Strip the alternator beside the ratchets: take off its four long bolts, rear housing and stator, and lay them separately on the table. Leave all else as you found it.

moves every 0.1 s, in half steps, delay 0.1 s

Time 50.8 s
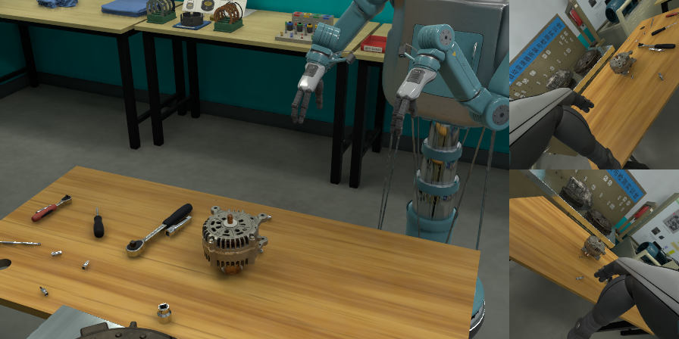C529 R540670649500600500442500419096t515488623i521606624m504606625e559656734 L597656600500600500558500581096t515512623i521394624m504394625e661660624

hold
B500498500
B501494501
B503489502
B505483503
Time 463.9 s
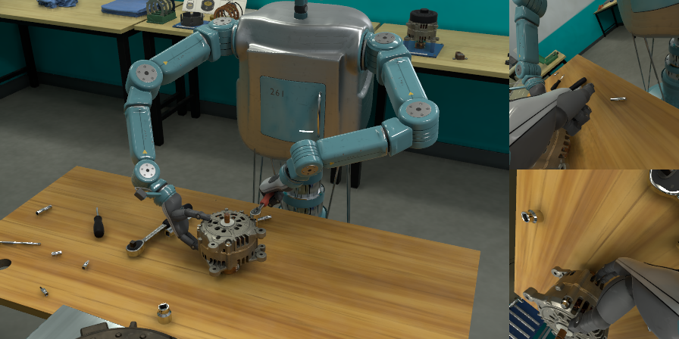C529 R470712559587500451499600499080t520499625i521594625m503594625e425642640 L518711578514599508584493446000t554400578i524457556m505460553e598646573

L565502415507604499500e425496495
L547500414508594497500e405488497
L528500423506580496500e395486503
L514500449503552497500
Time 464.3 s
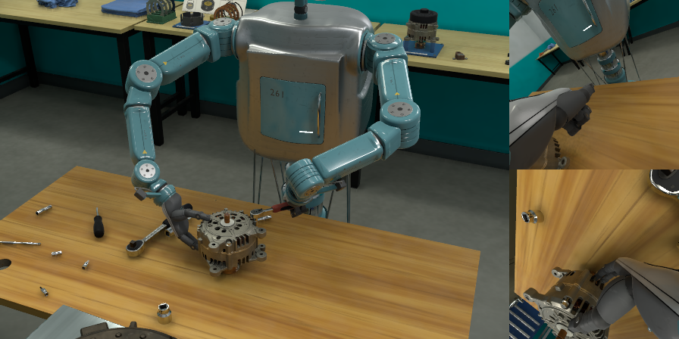C529 R470712559587500451499600499080t520499625i521594625m503594625e424642640 L530711561516599500530495405000t554400578i524457556m505460553e586645572

L506498476502524496500
L502500495
hold
hold
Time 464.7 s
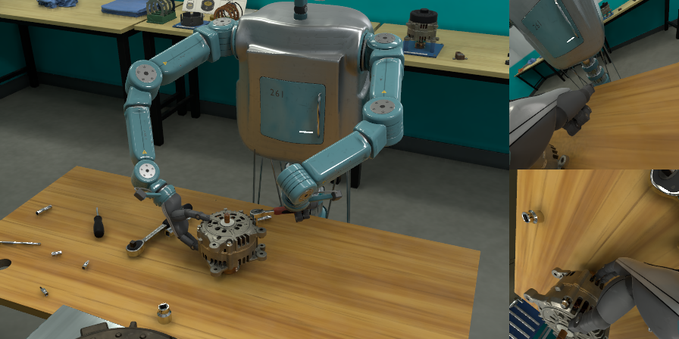C529 R470712559587500451499600499080t520499625i521594625m503594625e425642640 L531710557517599497513495401000t554400578i524457556m505460553e577644573

L495500526501474498500
L485502557498444499500
L469502578498420499500e588506496
L451500585501406498500e574502501
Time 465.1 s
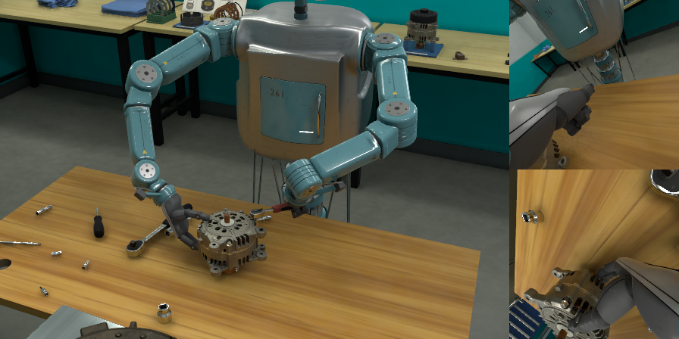C529 R470712559587500451499600499080t520499625i521594625m503594625e425642640 L530710564517599500538493408000t554400578i524457556m505460553e585645572

L431502581501398498500e554500502
L417504568500398500500e526496501
L415504547500408500500e499492497
L419506529500418500500e474488495
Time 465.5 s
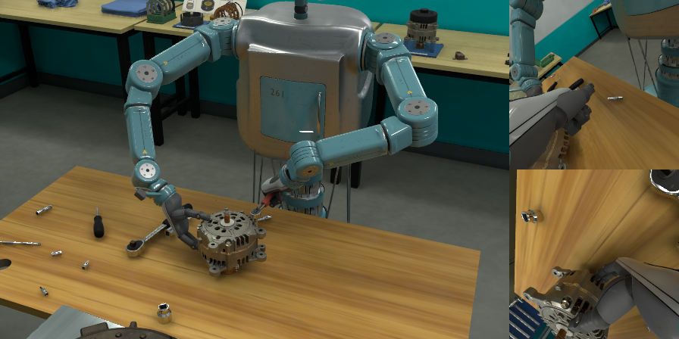C529 R470712559587500451499600499080t520499625i521594625m503594625e425642640 L515710580513599509590492456000t554400578i524457556m505460553e597644572

L421506515500424500500e459486495
L423506505500428500500
L448508499500452500500
L503506497501504498500
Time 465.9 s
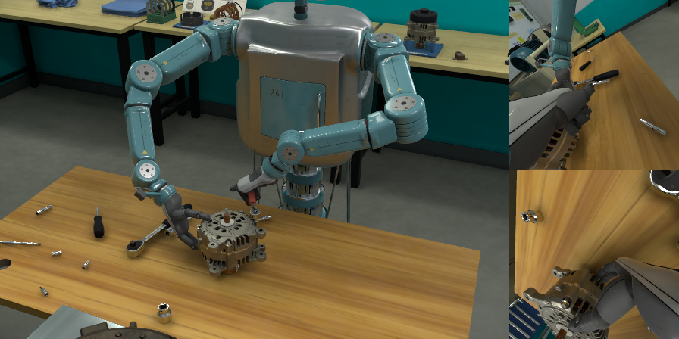C529 R470712559587500451499600499080t520499625i521594625m503594625e424642640 L498711584506599514599492508000t554400578i524457556m505460553e590641571

L553506495503548499500
L576506488503570499500
L580504479503578499500e536526507
L584502465505586498500e522534510
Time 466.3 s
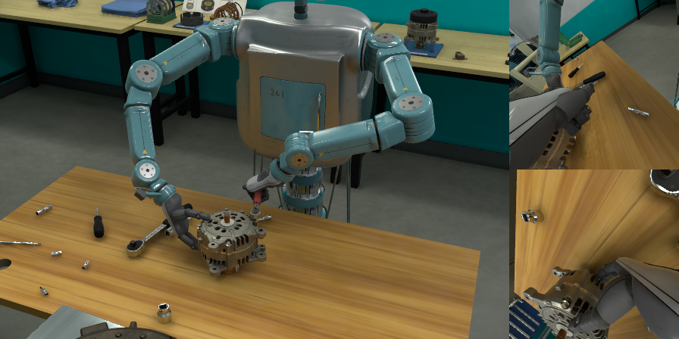C529 R470712559587500451499600499080t520499625i521594625m503594625e425642640 L508710583510599511597493477000t554400578i524457556m505460553e594641571

L587504447505596498500e498524505
L581504431505602498500e465510500
L568502417506604496500e431500497
L552502414506596496500e409496498
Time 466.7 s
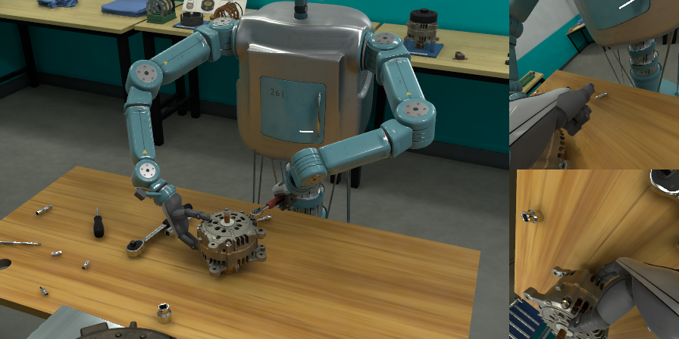C529 R470712559587500451499600499080t520499625i521594625m503594625e425642640 L525710571516599504561493421000t554400578i524457556m505460553e596646572

L532504418505584498500e397494504
L513502457503544497500
L495502515502488496500
L480502559500442496500
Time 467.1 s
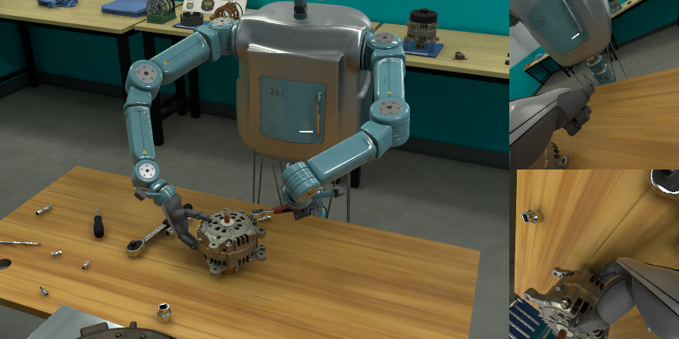C529 R470712559587500451499600499080t520499625i521594625m503594625e425642640 L531710559516599499523495403000t554400578i524457556m505460553e581644573

Rt504557489 L460504579499416497500e577508500
L441504583499404497500e565504501
L423506573499398497500e539500502
L415506556501402498500e509494500
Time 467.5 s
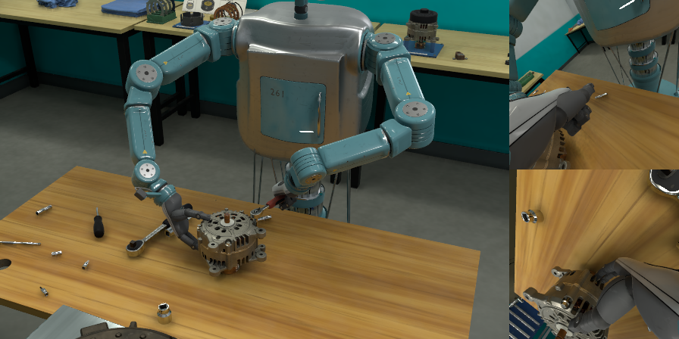C529 R470712559587500451499600499080t520499625i521594625m503594625e425642640 L522710576515599506575492434000t554400578i524457556m505460553e595645572

L417508537500412500500
L418508522500420500500
Rt505557489 L425508510501428498500
L432508500501436498500
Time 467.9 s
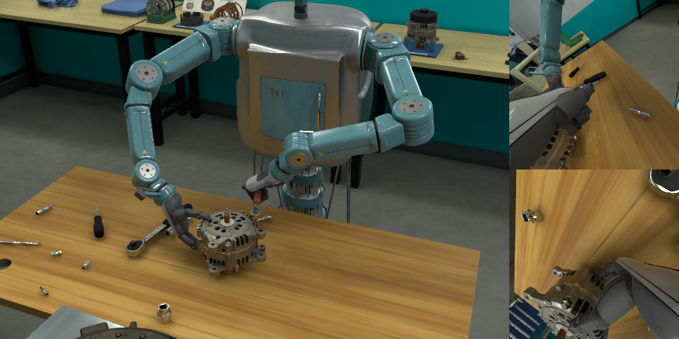C529 R470712559587500451499600499080t520499625i521594625m503594625e425642640 L504710584509599513599493491000t554400578i524457556m505460553e594643572

L477508498501478498500
L529508498501528498500
L569506492503564499500
L583506482503578499500
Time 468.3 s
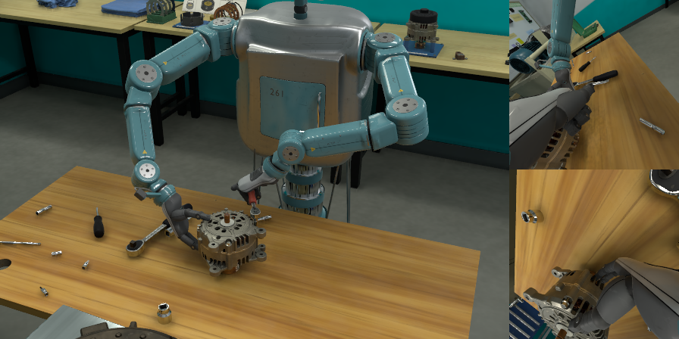C529 R470712559587500451499600499080t520499625i521594625m503594625e425642640 L502710584508599513600493496000t554400578i524457556m505460553e591643572

L584506470503584497500e529526509
L586506455505592498500
L585506437505600498500
L575504422505604498500
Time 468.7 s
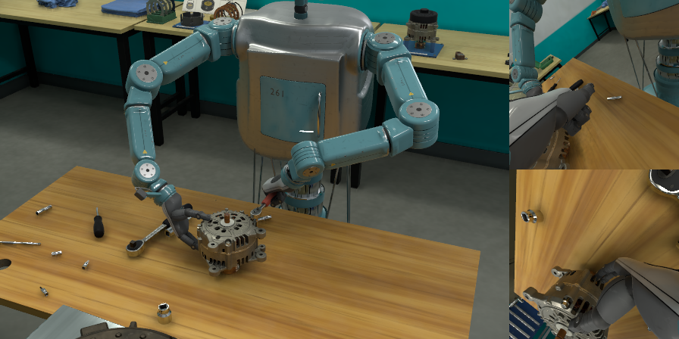C529 R470712559587500451499600499080t520499625i521594625m503594625e425642640 L520710577514599507580493440000t554400578i524457556m505460553e598646573

L559504413506602496500
L539504414506590496500
L522502437504564495500
L501502492502510496500e478494499
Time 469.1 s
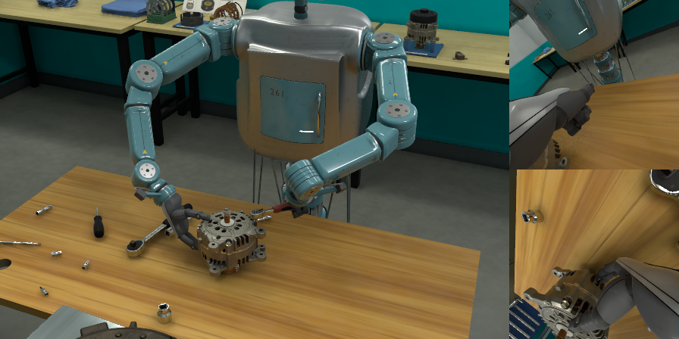C529 R470712559587500451499600499080t520499625i521594625m503594625e425642640 L531710560516599499525495403000t554400578i524457556m505460553e585646573

L487502543500460496500e544500496
L467504573499424497500e576504497
L447504584499406497500
L429506580499398497500
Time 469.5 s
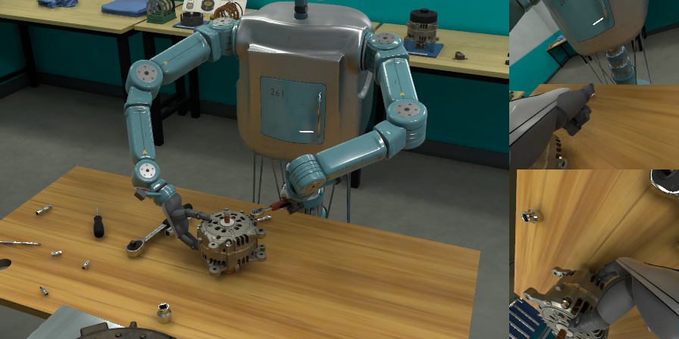C529 R470712559587500451499600499080t520499625i521594625m503594625e425642640 L527710570516599503555493417000t554400578i524457556m505460553e590645572

L418506564499400497500
L416506546501408498500
L414508529501414498500e471488496
L419510514500422500500e454488495
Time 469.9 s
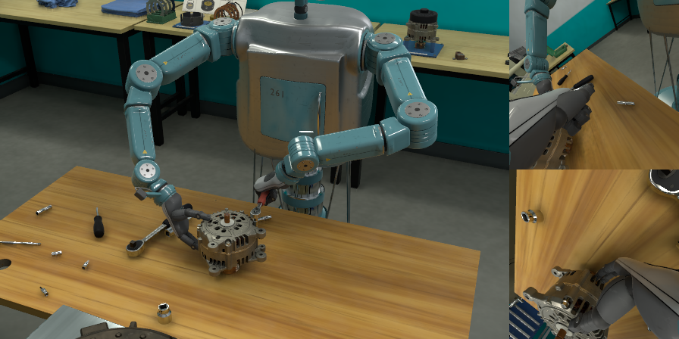C529 R470712559587500451499600499080t520499625i521594625m503594625e425642640 L510710583511599511596492472000t554400578i524457556m505460553e597646573

L425510501500430500500
L460508497
L517508497501514498500
L562508495502556496500
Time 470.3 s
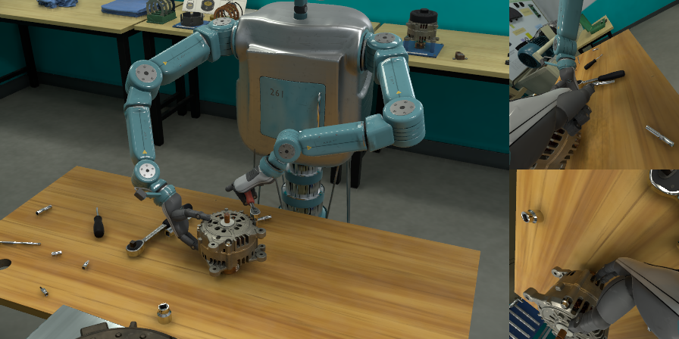C529 R470712559587500451499600499080t520499625i521594625m503594625e425642640 L498710584505599514599493509000t554400578i524457556m505460553e589644572

L581506486503576497500
L585506472505584498500
L589504459505592498500
L586504440505600498500
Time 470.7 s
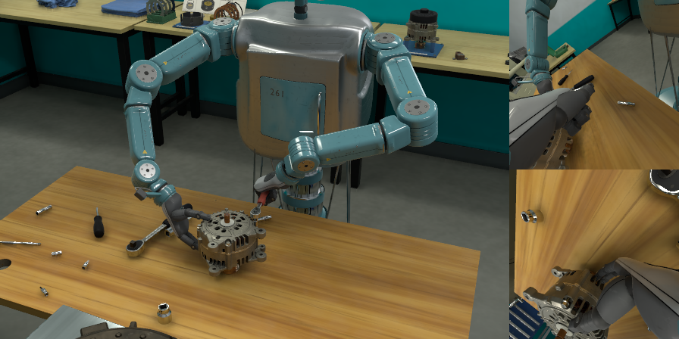C529 R470712559587500451499600499080t520499625i521594625m503594625e425642640 L514710581512599510590493458000t554400578i524457556m505460553e597644572

L578504423505604498500
L562502412505604498500e418494496
L543502414506592496500e400490499
L525500430504572495500e404492505
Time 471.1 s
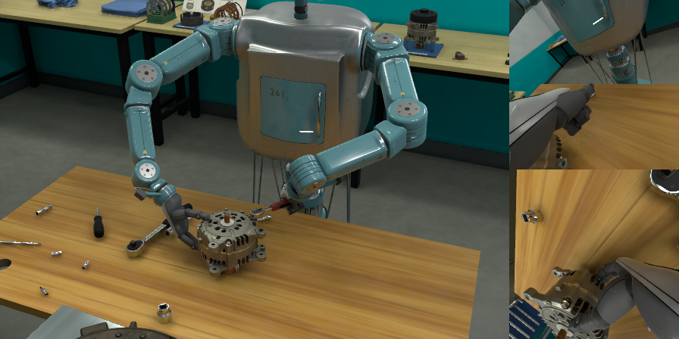C529 R470712559587500451499600499080t520499625i521594625m503594625e425642640 L529710565516599501540494409000t554400578i524457556m505460553e590645572

L505502478502522496500e463498503
L490500533500468496500e532500497
L471502570499428497500
L452502583499408497500
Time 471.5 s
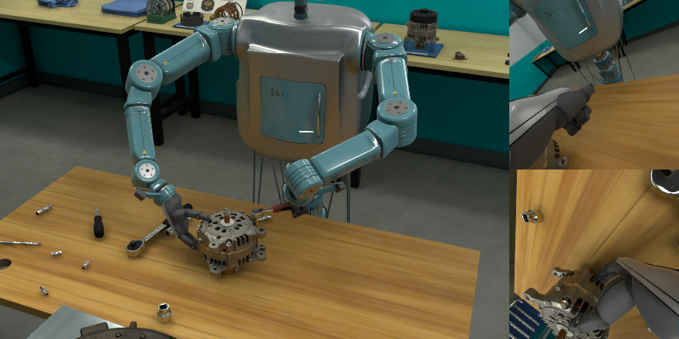C529 R470712559587500451499600499080t520499625i521594625m503594625e425642640 L530710564517599500538494408000t554400578i524457556m505460553e585644572

L433502580499400497500
L419504567501400498500e526496501
L414504549501406498500e497486497
Rm501481498 L418506531500416500500e478484495
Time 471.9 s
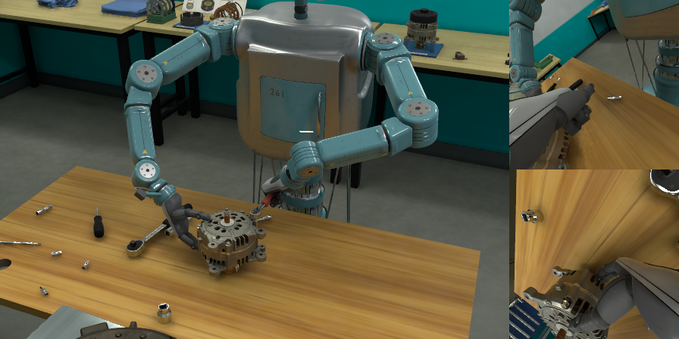C529 R470712559587500451499600499080t520499625i521594625m503594625e425642640 L515710580513599509589492455000t554400578i524457556m505460553e597645572

L420506517500422500500e460486495
L425506506501428498500
L444506499501448498500
L497506497501498498500
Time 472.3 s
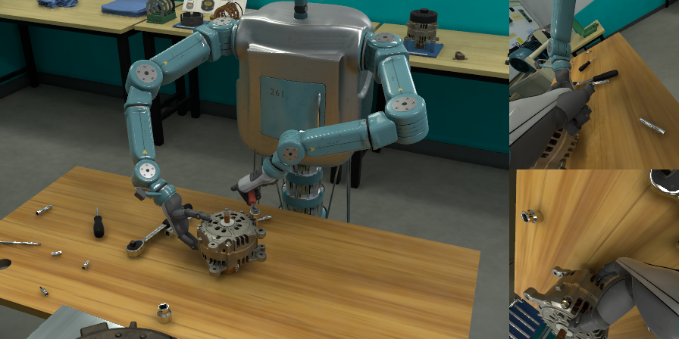C529 R470712559587500451499600499080t520499625i521594625m503594625e425642640 L499710584507599514599492507000t554400578i524457556m505460553e590642571

L551504494503546499500
L578504487503572499500
L580504479503578499500e539522506
L584502465505586498500e523532508
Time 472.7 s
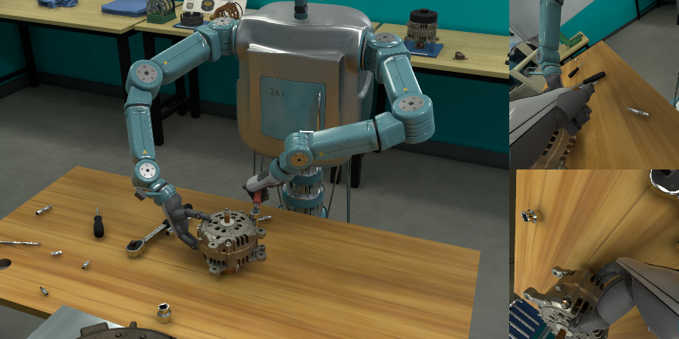C529 R470712559587500451499600499080t520499625i521594625m503594625e425642640 L508710583510599511597493477000t554400578i524457556m505460553e594642572

L587502447505596498500e498524505
L582502429505602498500e465508500
L568502417505604498500e432496496
L550500413506598496500e407492498
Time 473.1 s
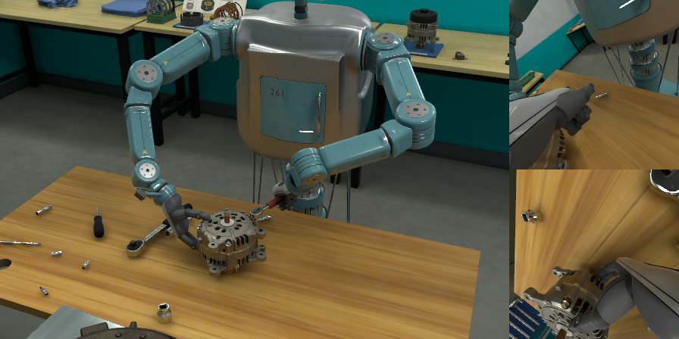C529 R470712559587500451499600499080t520499625i521594625m503594625e425642640 L525710571516599503561493421000t554400578i524457556m505460553e596646573

L532500418506584496500e395488503
L517502442505558498500e413490507
L506500472503528497500e451496506
hold
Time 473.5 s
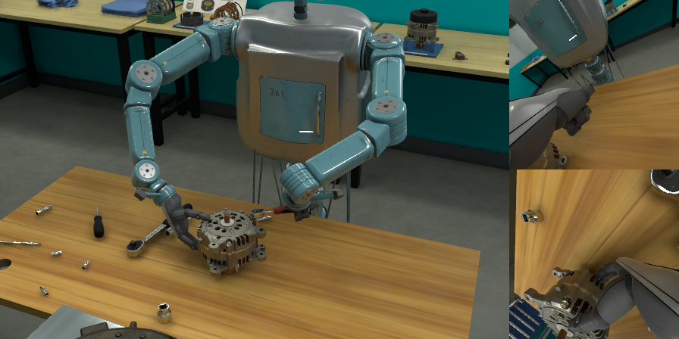C529 R470712559587500451499600499080t520499625i521594625m503594625e425642640 L531710557516599498515495401000t554400578i524457556m505460553e579644573

hold
hold
L495500526499474497500
L485500557499444497500
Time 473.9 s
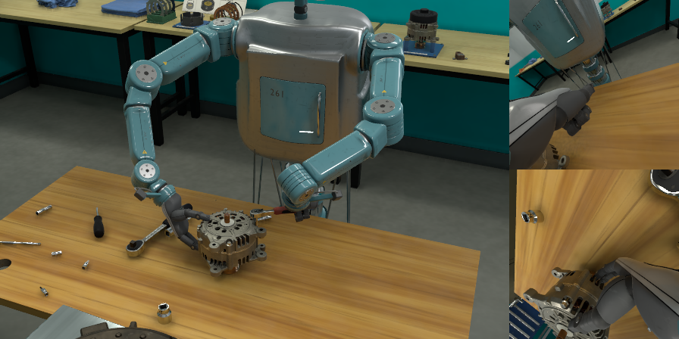C529 R470712559587500451499600499080t520499625i522594625m503594625e425642640 L531710557517599498516495401000t554400578i524457556m505460553e577644573

L469500578499420497500e583506496
L449502584501406498500e574502501
L432504579500400500500e554500502
L419504567500400500500e526494501
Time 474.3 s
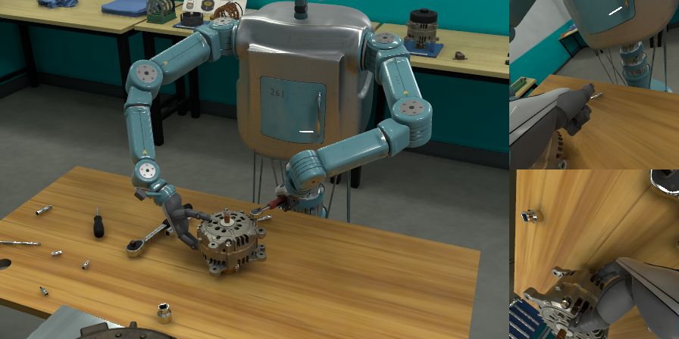C529 R470712559587500451499600499080t520499625i522594625m503594625e425642640 L524710574516599505568493427000t554400578i524457556m505460553e593644572

L414504549500406500500e497488497
L416506530500416500500
L421506515500424500500
L426506504500430500500
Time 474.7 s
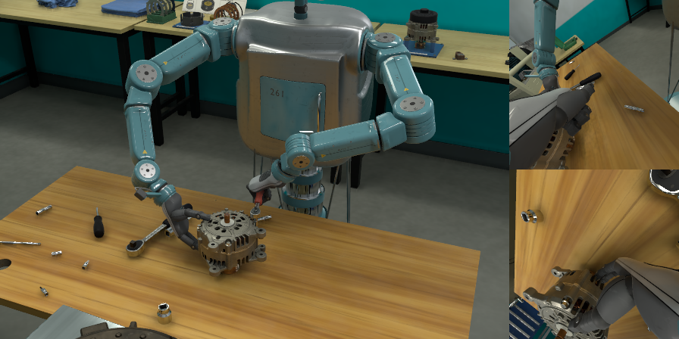C529 R470712559587500451499600499080t520499625i521594625m503594625e425642640 L506710583510599512598492484000t554400578i524457556m505460553e595642572

L448508499500452500500
L503504499503502499500
L554504496503548497500
L577504489503572499500
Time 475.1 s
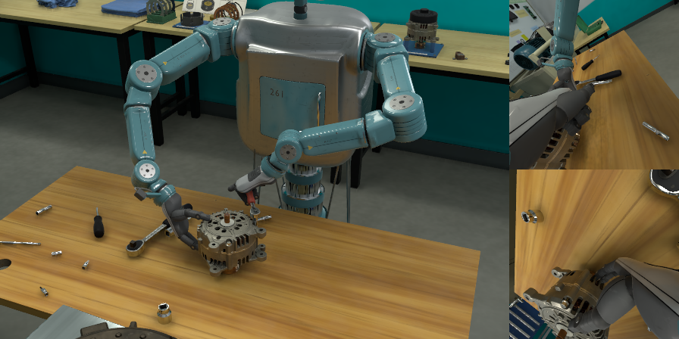C529 R470712559587500451499600499080t520499625i521594625m503594625e425642640 L500710584507599514600492502000t554400578i524457556m505460553e589641571

L581504477503580499500e536530507
L584502463505588498500
L587502447505596498500
L580502429507602499500
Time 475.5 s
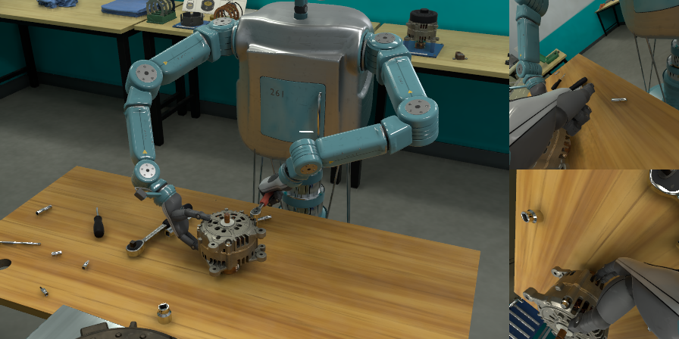C529 R470712559587500451499600499080t520499625i521594625m503594625e425642640 L518710579514599508585492447000t554400578i524457556m505460553e597644572

Ri499465497 L566502416507604499500
Rm500481498 L548502412505596498500
L529502421503582497500
L512502464503538497500e442492502
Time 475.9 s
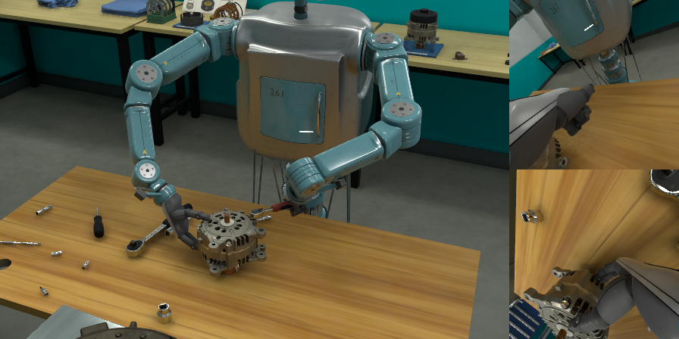C529 R470712559587500451499600499080t520499625i522594625m503594625e425642640 L530710562516599499531494405000t554400578i524457556m505460553e587645572

L496502518502484496500e512496497
L477502560500438496500e563502496
L457504581497412497500e577508500
L439504582499402497500e565506503
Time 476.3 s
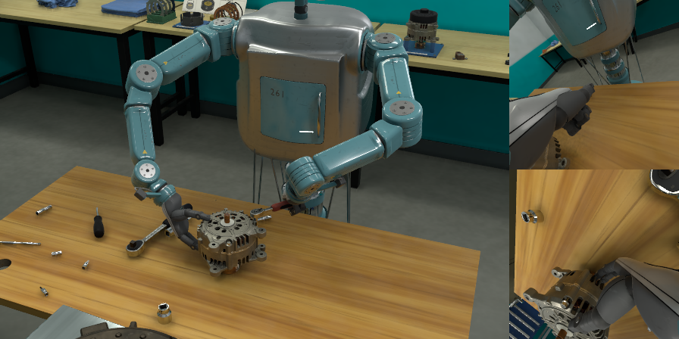C529 R470712559587500451499600499080t520499625i522594625m503594625e425642640 L528710567517599502548494412000t554400578i524457556m505460553e588644572

L424504571501400498500e537500501
L416506554500404500500e507492499
L416506537500412500500
L418508522500420500500
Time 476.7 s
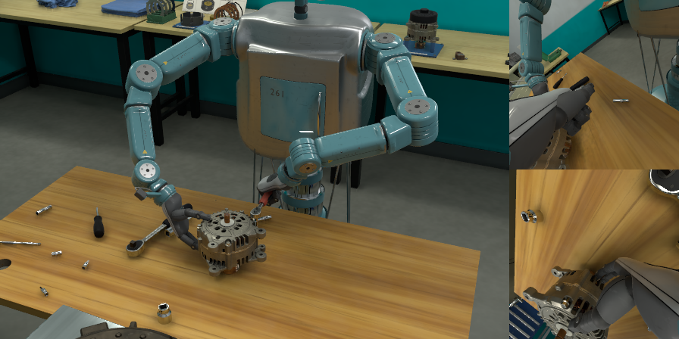C529 R470712559587500451499600499080t520499625i522594625m503594625e425642640 L512710582512599510593492465000t554400578i524457556m505460553e597644572

L422508509501426498500
L435508499501438498500
L484508497501484498500
L537508497501534498500
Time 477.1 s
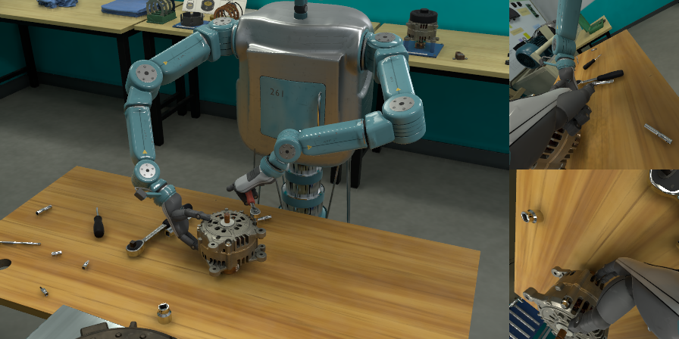C529 R470712559587500451499600499080t520499625i522594625m503594625e425642640 L497710584506599515599492512000t554400578i524457556m505460553e589642571

L572506491503566499500
L578506482503576499500
L584504470503584497500e527530508
L587504453505594498500
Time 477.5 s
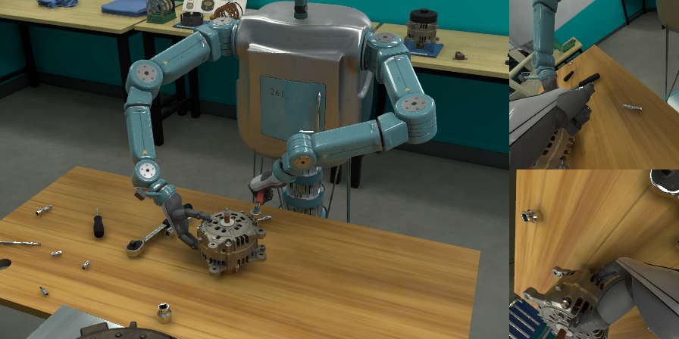C529 R470712559587500451499600499080t520499625i522594625m503594625e425642640 L511710582511599510594493468000t554400578i524457556m505460553e595642572

L584504435507602499500
L574504419505604498500
L556504414505600498500
L538502416504588495500
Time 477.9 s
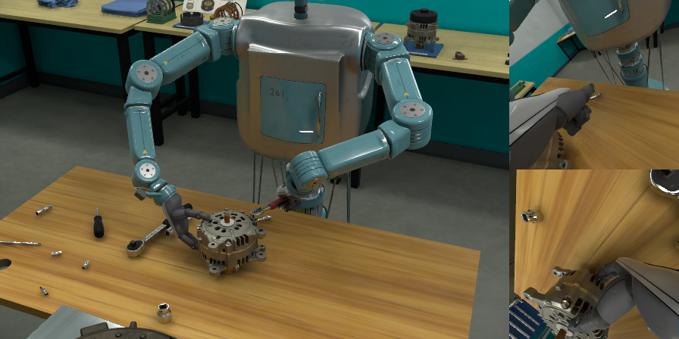C529 R470712559587500451499600499080t520499625i522594625m503594625e425642640 L528710568516599502551494414000t554400578i524457556m505460553e593646572

L518502440504560495500
L500504496502506496500e483494499
L483504547499454497500e548500495
L466504577497420497500e578506498
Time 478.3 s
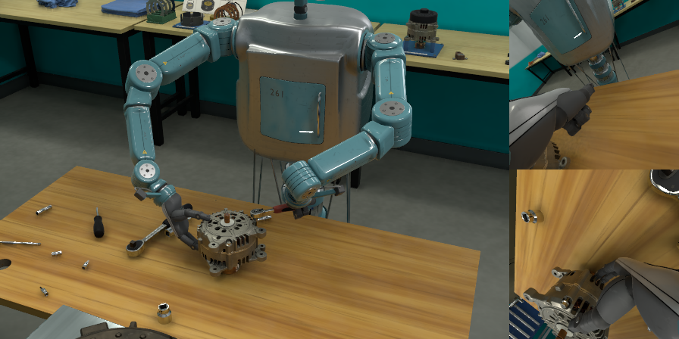C529 R470712559587500451499600499080t520499625i522594625m503594625e425642640 L531710561516599499529495404000t554400578i524457556m505460553e582645572

L444506585499404497500e569508503
L428506577499398497500e547504503
L417506562501400498500e518496499
L417508544501410498500
